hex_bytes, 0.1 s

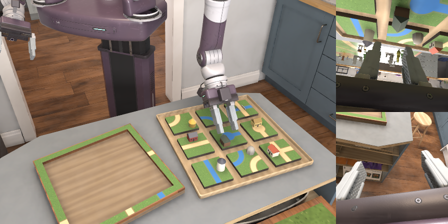R -508 477 946, 23 50 -84, -77 -43 -47, 94. L 177 602 705, 23 71 -66, 94 1 33, 37. Base. Camera 688, 0 61 79, 100 0 0

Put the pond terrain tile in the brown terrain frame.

80080080080080080000080D80C80D8008008009AD800800800
